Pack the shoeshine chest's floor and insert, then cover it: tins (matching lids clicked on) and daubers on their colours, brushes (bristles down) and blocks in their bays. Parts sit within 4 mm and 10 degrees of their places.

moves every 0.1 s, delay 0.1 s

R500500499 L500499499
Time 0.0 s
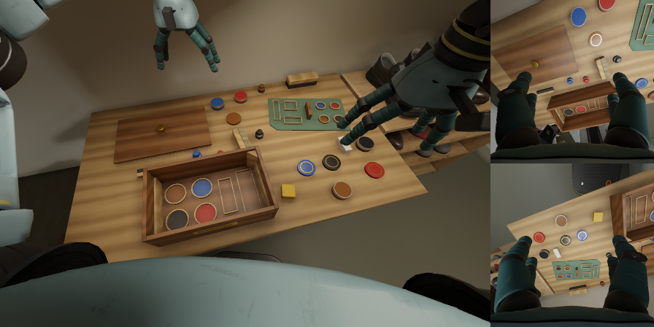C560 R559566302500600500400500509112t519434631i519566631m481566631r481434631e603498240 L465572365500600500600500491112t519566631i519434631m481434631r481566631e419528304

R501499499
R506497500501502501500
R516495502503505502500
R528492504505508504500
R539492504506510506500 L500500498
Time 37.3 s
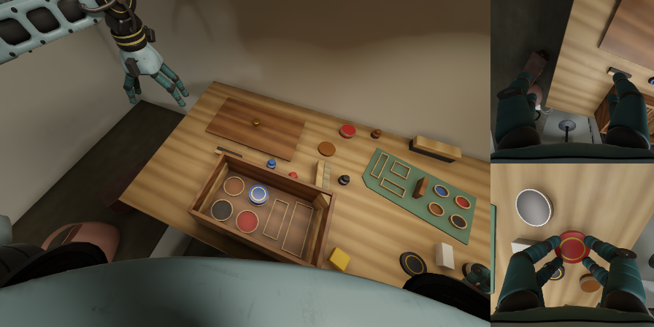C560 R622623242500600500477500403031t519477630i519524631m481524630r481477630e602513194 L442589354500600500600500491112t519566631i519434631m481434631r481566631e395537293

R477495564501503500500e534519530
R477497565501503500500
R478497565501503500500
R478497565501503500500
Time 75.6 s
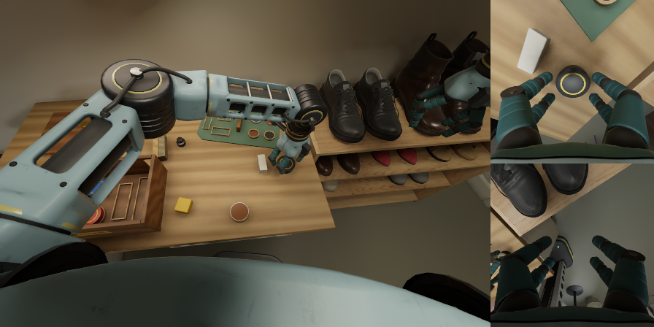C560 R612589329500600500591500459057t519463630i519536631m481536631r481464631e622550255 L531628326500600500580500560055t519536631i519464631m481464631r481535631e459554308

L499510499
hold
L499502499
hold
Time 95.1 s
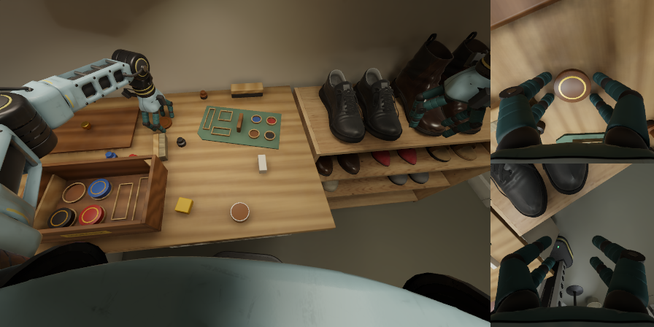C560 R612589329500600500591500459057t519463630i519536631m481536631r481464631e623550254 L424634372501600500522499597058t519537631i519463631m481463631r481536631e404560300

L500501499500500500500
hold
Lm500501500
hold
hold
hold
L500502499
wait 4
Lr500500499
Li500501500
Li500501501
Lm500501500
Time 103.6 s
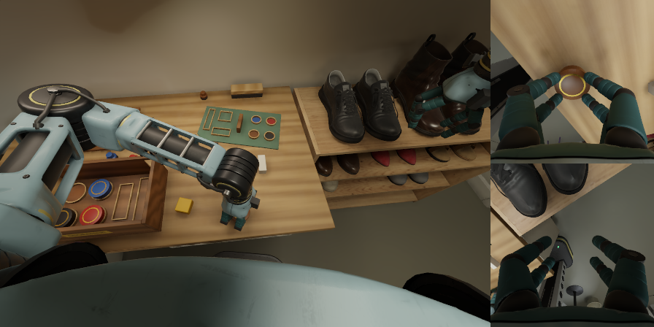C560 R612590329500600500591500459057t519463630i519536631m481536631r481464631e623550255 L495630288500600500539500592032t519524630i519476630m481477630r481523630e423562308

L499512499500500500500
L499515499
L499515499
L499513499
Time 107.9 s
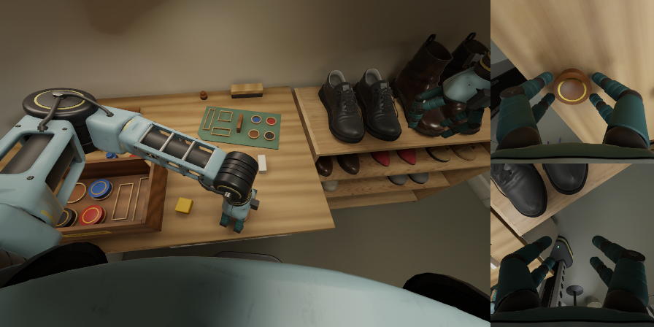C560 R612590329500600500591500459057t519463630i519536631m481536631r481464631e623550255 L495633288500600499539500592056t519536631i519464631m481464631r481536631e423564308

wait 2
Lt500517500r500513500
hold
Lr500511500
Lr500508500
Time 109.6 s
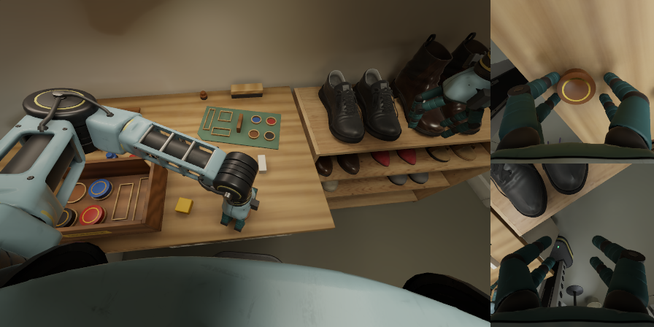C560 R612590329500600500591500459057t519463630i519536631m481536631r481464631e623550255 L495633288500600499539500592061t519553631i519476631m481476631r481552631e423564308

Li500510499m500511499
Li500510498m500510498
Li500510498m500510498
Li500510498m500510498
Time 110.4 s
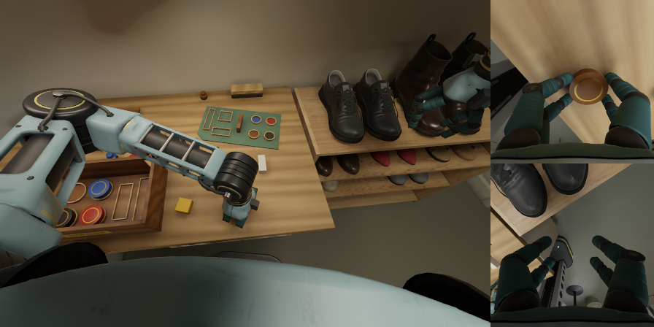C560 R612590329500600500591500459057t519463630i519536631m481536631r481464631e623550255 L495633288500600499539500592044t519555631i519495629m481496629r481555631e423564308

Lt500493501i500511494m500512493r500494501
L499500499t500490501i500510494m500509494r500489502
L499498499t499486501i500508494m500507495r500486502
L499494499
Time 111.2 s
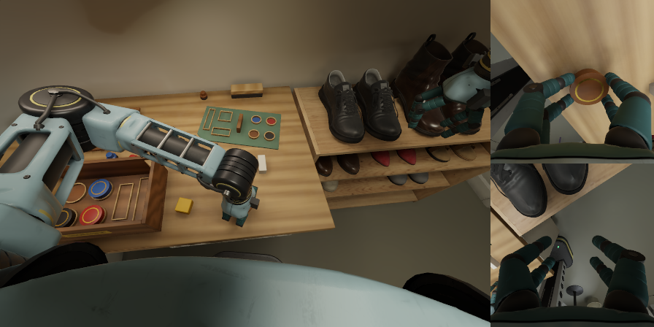C560 R612590329500600500591500459057t519463630i519536631m481536631r481464631e623550255 L495628288500600500539500592041t519553630i519496628m481496628r481554631e422562308

hold
hold
hold
hold
L498494499
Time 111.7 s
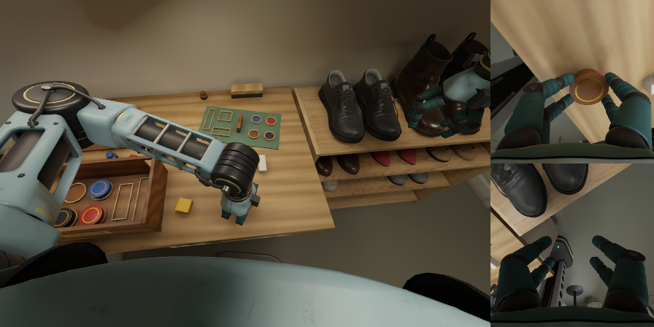C560 R612590329500600500591500459057t519463630i519536631m481536631r481464631e623550255 L495626288500600499539500592041t519553630i519496628m481496628r481554631e422561308

L497488500
L490481504
L482476508
L469471513
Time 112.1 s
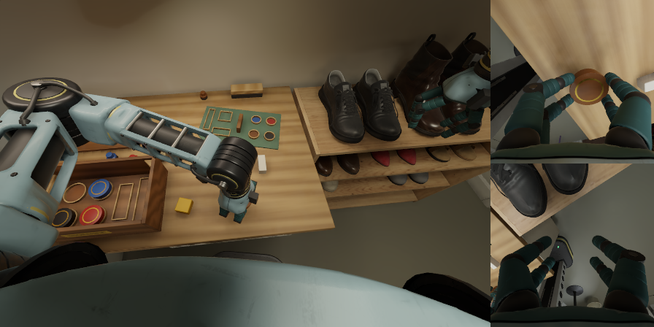C560 R612590329500600500591500459057t519463630i519536631m481536631r481464631e622550255 L492621289500600500539500592041t519553630i519496628m481496628r481554631e418558307

L459467518
L453467521
L452468521
L457473518e458483471
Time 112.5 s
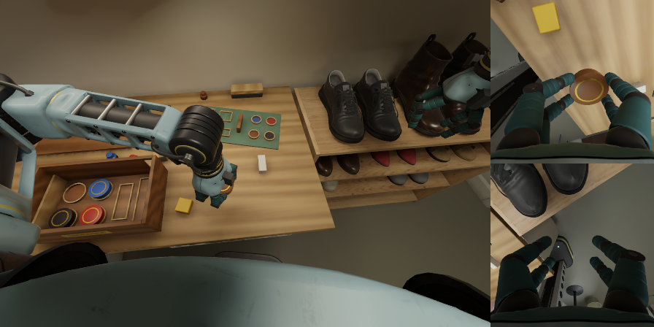C560 R612590329500600500591500459057t519463630i519536631m481536631r481464631e623550255 L478610296501600499539500592041t519553630i519496628m481496628r481554631e401552299

L464478516
L474484511
L483490507
L491495503
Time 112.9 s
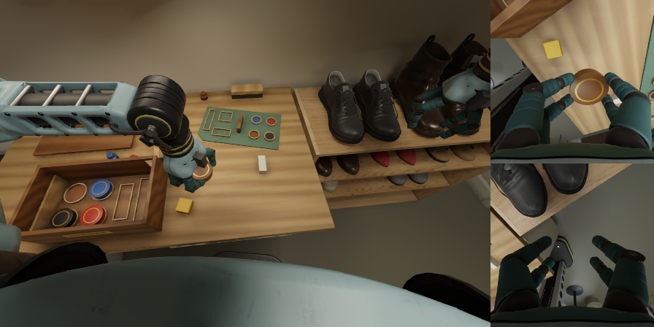C560 R612590329500600500591500459057t519463630i519536631m481536631r481464631e623550255 L468604301501600499539500592041t519553630i519496628m481496628r481554631e392549292

L496498501
hold
hold
hold
B501502503
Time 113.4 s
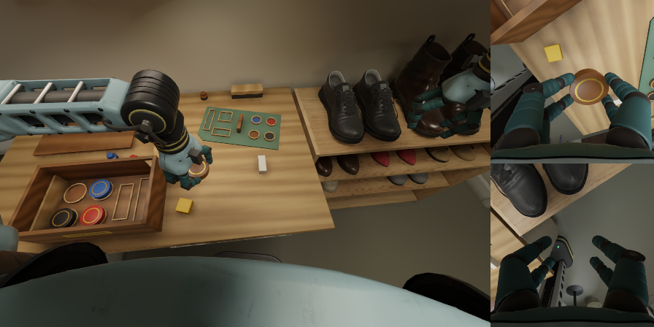C560 R612590329500600500591500459057t519463630i519536631m481536631r481464631e623550254 L467603301500600499539500592041t519553630i519496628m481496628r481554631e391549291

B505509513
B511519528
B517529543
B521537556
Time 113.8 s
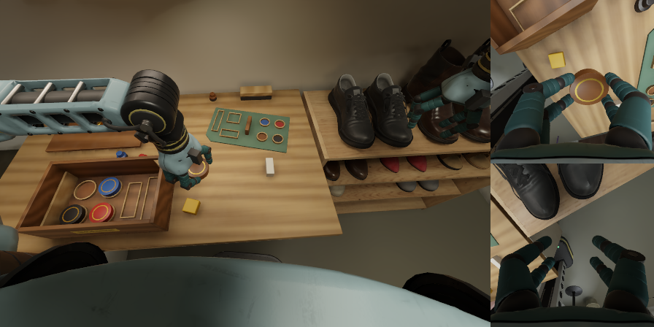C560 R611591330499600500591501459057t519463630i519536631m481536631r481464631e621551256 L466603302500600500539500592041t519553630i519496628m481496628r481554631e389549292

B524544565
B526549572
B527552575
B527552575
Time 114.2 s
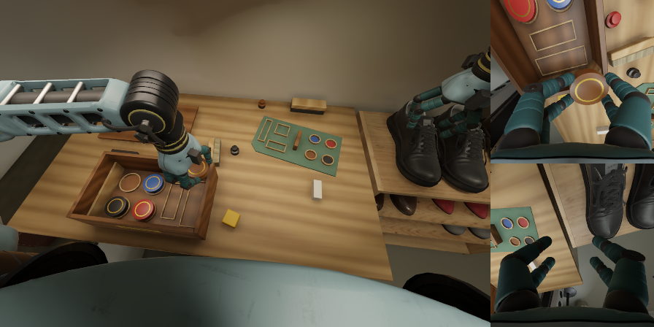C560 R612590329500600500591500459057t519463630i519536631m481536631r481464631e626550249 L467604301500600499539501592041t519553630i519496628m481496628r481554631e395549292

B526549572
B524544566
B521538557
B516530544
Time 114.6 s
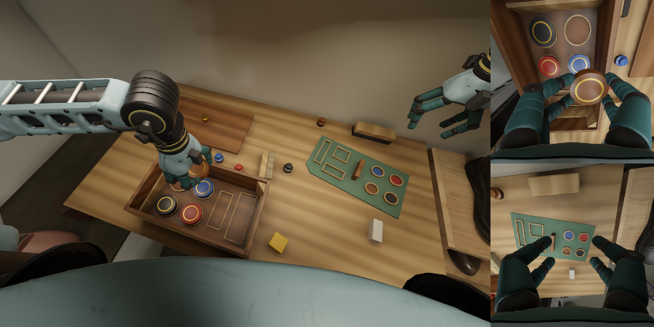C560 R613590328500600499591500459057t519463630i519536631m481536631r481464631e626550249 L467604301500600499539501592041t519553630i519496628m481496628r481554631e395548291

B511520530
B506510515
hold
hold
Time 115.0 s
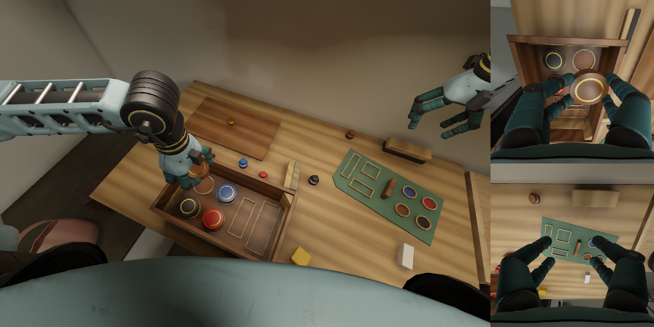C560 R613590328500600500591500459057t519463630i519536631m481536631r481464631e624550253 L468604301501600499539500592041t519553630i519496628m481496628r481554631e393548290

hold
hold
hold
hold
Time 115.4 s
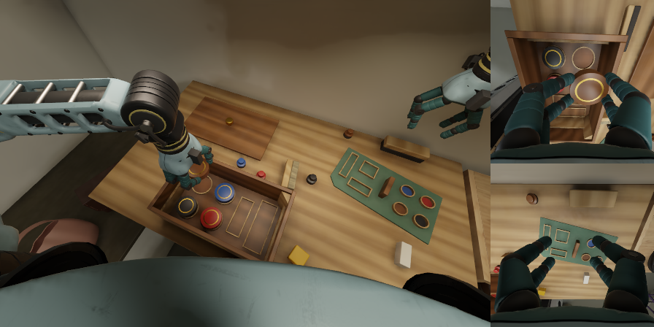C560 R612590329500600500591500459057t519463630i519536631m481536631r481464631e623550255 L467604301500600499539501592041t519553630i519496628m481496628r481554631e391549291

hold
hold
L496500501502501499500
L492501504503502498500
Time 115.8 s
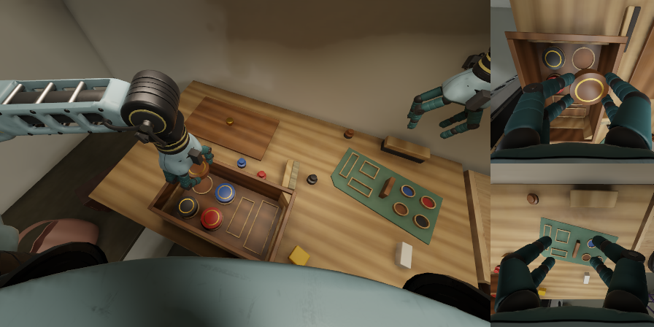C560 R612590329500600500591500459057t519463630i519536631m481536631r481464631e623550255 L467604301500600499539500592041t519553630i519496628m481496628r481554631e391549291

L490504505503502497500
L492506504503502497500
L495508502
L497509501
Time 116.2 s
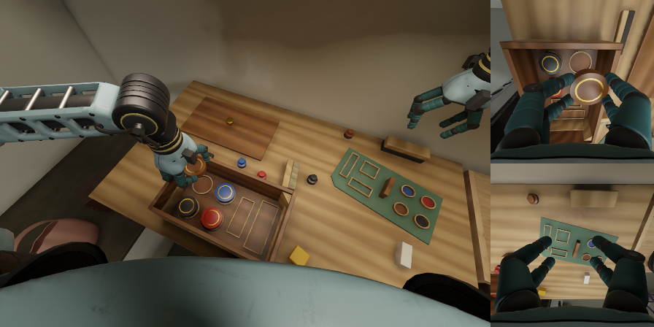C560 R612590329500600500591500459057t519463630i519536631m481536631r481464631e623550255 L465606303504600503542496591041t519553630i519496628m481496628r481554631e388550287

L499507500
hold
hold
hold
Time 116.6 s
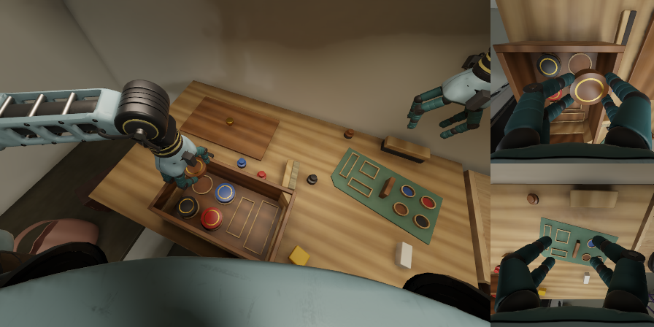C560 R612590329500600500591500459057t519463630i519536631m481536631r481464631e623550255 L464607304504600503542495591041t519553630i519496628m481496628r481554631e387550287

hold
L499501499
L498505500500500501500
L498513500
L498522499
L499530499
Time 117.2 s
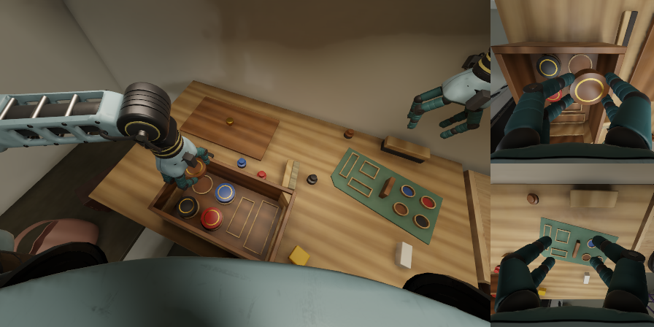C560 R612590329500600500591500459057t519463630i519536631m481536631r481464631e623550255 L464609304503600503542496591041t519553630i519496628m481496628r481554631e388551287

L499535499
L499538499
L500537499
L500531499
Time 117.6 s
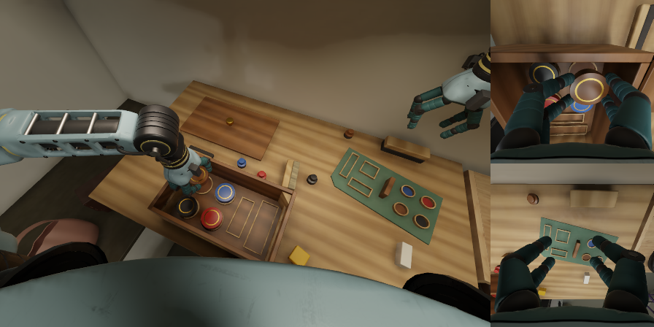C560 R612590329500600500591500459057t519463630i519536631m481536631r481464631e623550255 L464621304502600503542496591041t519553630i519496628m481496628r481554631e388556287

L500523499
L499516498
L499510499
L499506499
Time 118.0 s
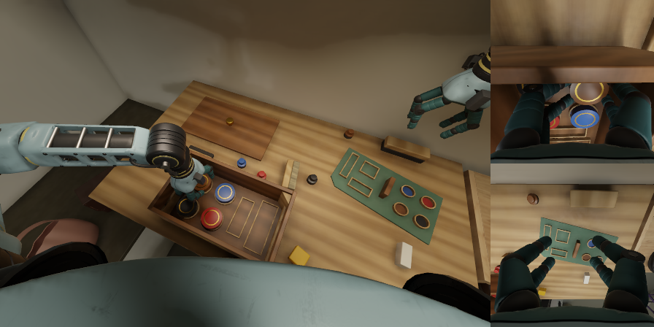C560 R612590329500600500591500459057t519463630i519536631m481536631r481464631e623550254 L464631304502600503542496591041t519553630i519496628m481496628r481554631e389560287

hold
hold
Lt500500501i500501500m500501499r500499500
Li500502500m500502499r500498500
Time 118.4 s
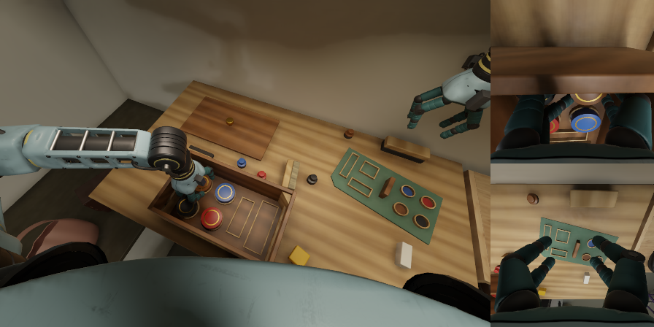C560 R612590329500600500591500459057t519463630i519536631m481536631r481464631e623550255 L464632304503600503542496591041t519553630i519496628m481496628r481554631e389561287

Lt500498502i500503500m500504499r500497501
Lt499496502i500505499m500506498r500494501
Lt499493502i500507498m500507498r500492501
Lt499492501i500508497m500508497r500491501
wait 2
Lt500505499i500491502m500491502r500502500
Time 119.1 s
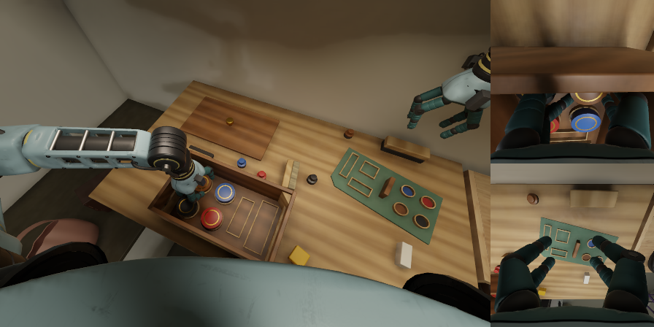C560 R612590329500600500591500459057t519463630i519536631m481536631r481464631e623550255 L464632304503600503542496591042t518554632i519496629m481496629r481554631e389561288

Lt500508498i500490502m500490502r500504500
Lt500510498i500490502m500490502r500504500
Lt500504499i500490501m500490501
Lt500498500i500495500m500496500r500499500
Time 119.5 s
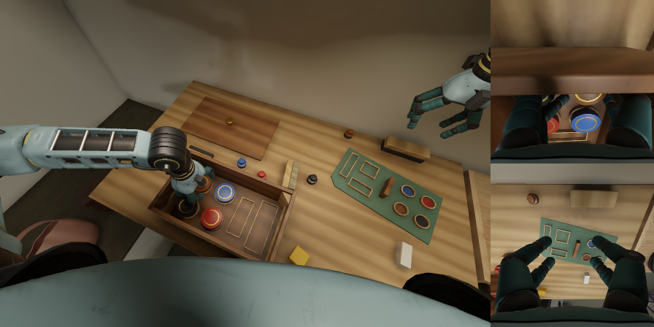C560 R612590329500600500591500459057t519463630i519536631m481536631r481464631e623550255 L464632304503600503542496591061t518563630i519486631m481486631r481558631e389561287

Lt500493501i500498500m500499500
Lt500495501r500498500
Lt500498501i500501500
Lm500501500
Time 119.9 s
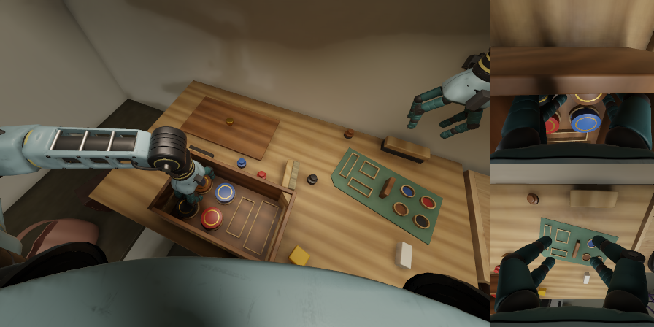C560 R612590329500600500591500459057t519463630i519536631m481536631r481464631e623550255 L464632304503600503542496591057t519557631i519484631m481485631r481556631e389561287

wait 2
R499502495 L500494499
R499506490500499500500 L499487499
R501512486501492499500 L499475499e498487500
R504516484503484498500 L499465499
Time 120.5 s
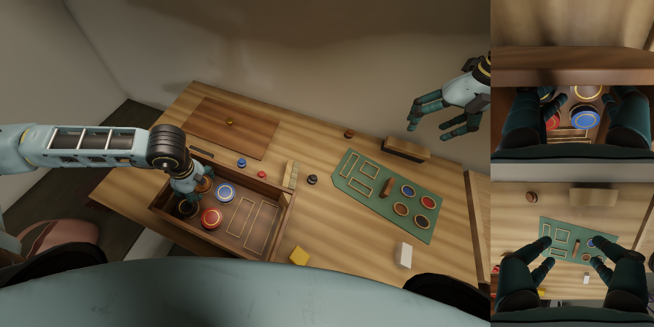C560 R612592327500600500592500460057t519463630i519536631m481536631r481464631e623551253 L464630304503600503542496591057t519557631i519485631m481485631r481556631e389560287

R508522487504472497500 L500455499
R512526491505462496500 L500450499
R516528497506454494500 L499453500
R518527501507449492500 L498460501
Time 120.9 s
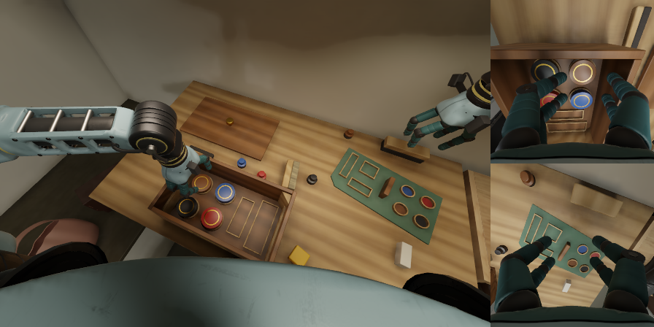C560 R616601324503600506600496501057t519463630i519536631m481536631r481464631e625551245 L464612304503600504542495591057t519557631i519485631m481485631r481556631e387553287

R519526504506447490500 L493469502
R520525507506446488500 L487475504
R520522511505449487500 L478480507498500501500
R519519514504453487500 L471482510
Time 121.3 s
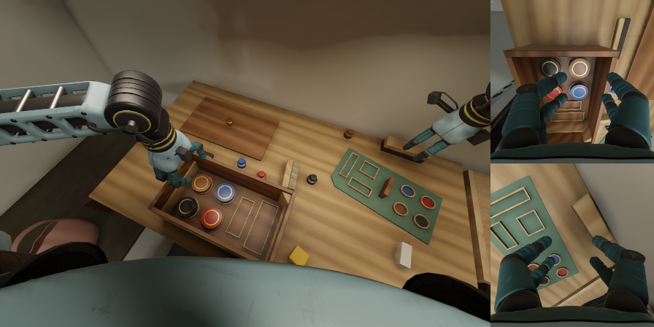C560 R622609326508598516583485554057t519463630i519536631m481536631r481464631e626552241 L461603305503600503542496591057t519557631i519485631m481485631r481556631e386550285

R517516516503461489500 L462483514498500501500
R515514517502469491500 L456484516498500502500
R511515515502480493500 L456487516
R508517511501489496500 L460491513499500502500
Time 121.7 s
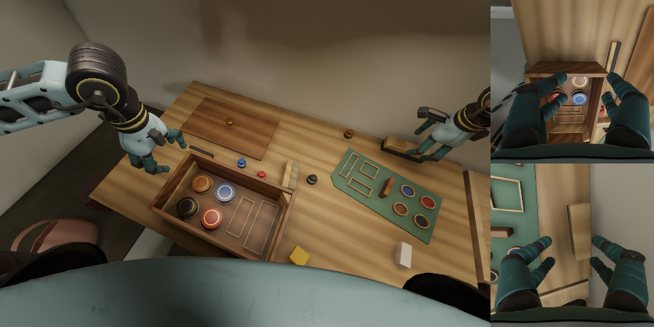C560 R629616332512596524546474585057t519463630i519536631m481536631r481464631e626554243 L447597311501600501542499591057t519557631i519485631m481485631r481556631e379548274

R504516506 L470494510
R502514502 L480496506
hold
R500503499 L496499500
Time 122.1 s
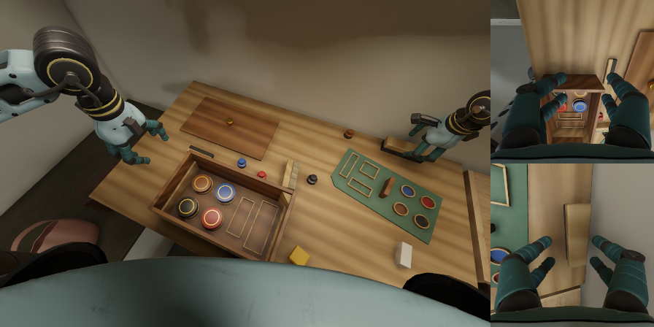C560 R631621334512596524542473586057t519463630i519536631m481536631r481464631e625555245 L438595314501600500542500591057t519557631i519485631m481485631r481556631e377548269

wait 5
L500500499
hold
hold
R499502499
R499505499501499499500
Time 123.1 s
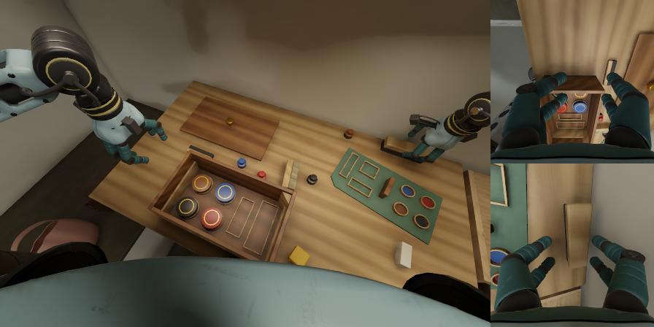C560 R631622334512596525543473586057t519463630i519536631m481536631r481464631e625556245 L438595314500600500542500591057t519557631i519485631m481485631r481556631e377548269

R499511499
R499515499
R499517499
R499514499
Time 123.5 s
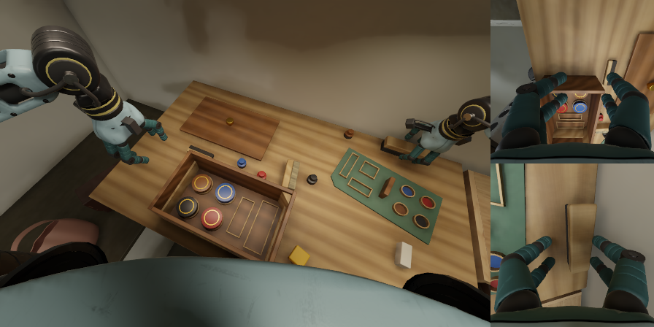C560 R631626334513596525542472586057t519463630i519536631m481536631r481464631e625556245 L438595314500600500542500591057t519557631i519485631m481485631r481556631e377548269

R499508499
hold
hold
hold
R500500499
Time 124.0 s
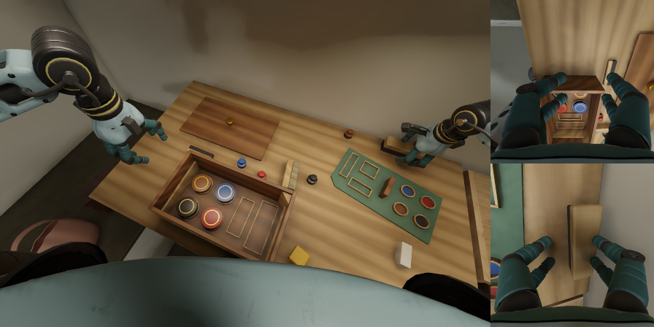C560 R630629334513596525542472586057t519463630i519536631m481536631r481464631e625557246 L438595314500600500542500591057t519557631i519485631m481485631r481556631e377548269

hold
R499501497
R498500495
R496500491
R495500488t500500501
R494500487i500499501m500499501
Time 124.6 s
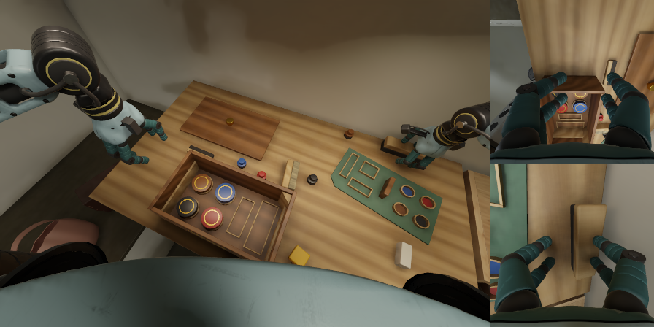C560 R629629332513596526541471586058t519463631i519537631m481537631r481464631e625556244 L438595314500600500542500591057t519557631i519485631m481485631r481556631e377548269

R494500487i500498501
R494500489
R496500491
Rm500498500
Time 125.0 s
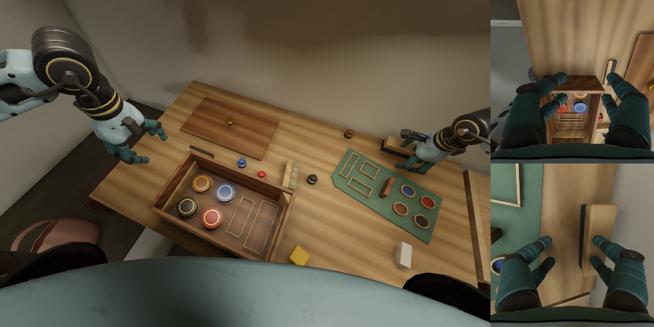C560 R628629328513596526542471586058t519463631i519537632m481537632r481464631e626555240 L438595314500600500542500591057t519557631i519485631m481485631r481556631e377548269

R499500497i500497500
hold
Ri500497499
Ri500496499m500498499
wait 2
R500497500m500498500
R501495502501500500500m500499500
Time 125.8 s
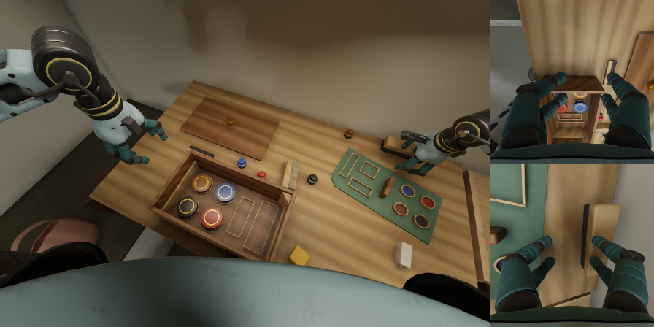C560 R627629328513596526542471586056t519463631i519536631m481535631r481464631e626555240 L438595314500600500542500591057t519557631i519485631m481485631r481556631e377548269

R504495508504501498500
R507498515507501497500i500501500m500501500
R509501520508501496500i500502500
R510502521509500496500
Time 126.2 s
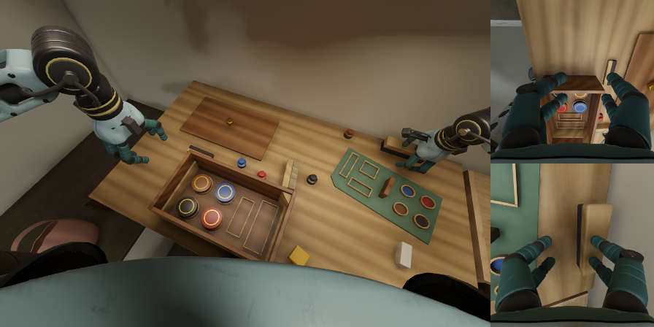C560 R629628330514595529542468585054t519463631i519534631m481535631r481464631e626555241 L438595314500600500542500591057t519557631i519485631m481485631r481556631e377548269

R508504517507500496500
R506505512
R502506506
R501506501
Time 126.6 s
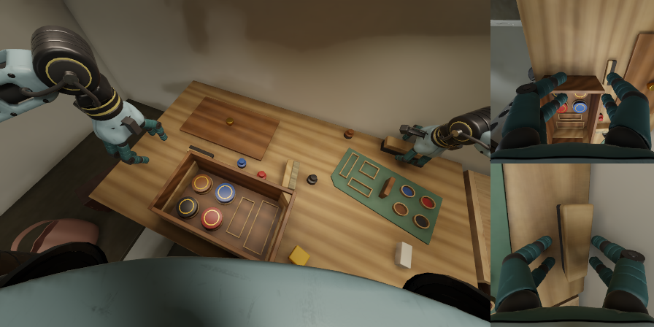C560 R632629337518591536540459582056t519463631i519535631m481535631r481464631e625557243 L438595314500600500542500591057t519557631i519485631m481485631r481556631e377548269

R499504497
R497502493
R495500488
R494500485
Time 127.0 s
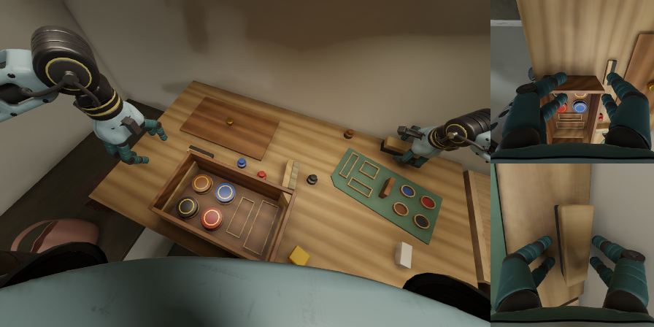C560 R632631337519591537540459582057t519463631i519536631m481536631r481464631e625557244 L438595314500600500542500591057t519557631i519485631m481485631r481556631e377548269

R493499486i500500501
R495499489
hold
R499500497i500499500
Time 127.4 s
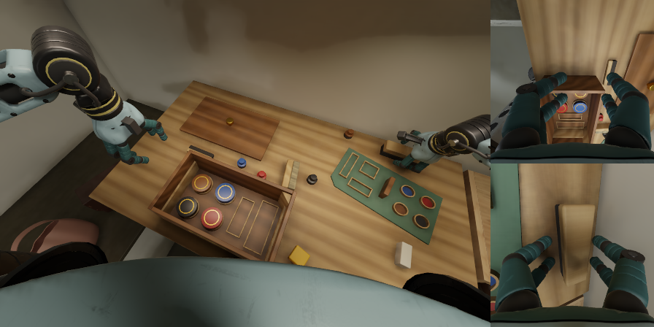C560 R630631333519591537540459582057t519463631i519537631m481536631r481464631e626556240 L438595314500600500542500591057t519557631i519485631m481485631r481556631e377548269

R499500498
hold
hold
hold
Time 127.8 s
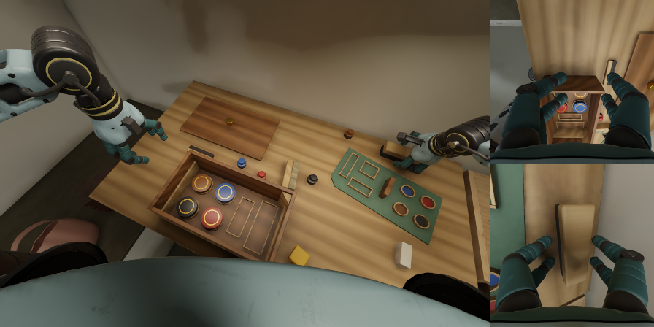C560 R630631332519591537540459582057t519463631i519536631m481536631r481464631e626556240 L438595314500600500542500591057t519557631i519485631m481485631r481556631e377548269

hold
R501499501496501502500
R501499503492501504500
R502499505490501505500
R501499505491501505500
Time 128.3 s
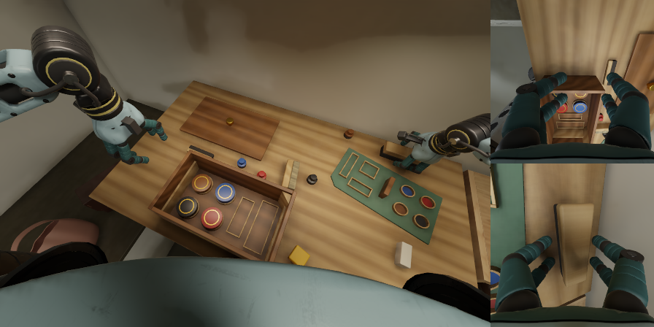C560 R630631333516594531542465584057t519463631i519536631m481536631r481464631e625557243 L438595314500600500542500591057t519557631i519485631m481485631r481556631e377548269

hold
hold
hold
R500499499500500500500
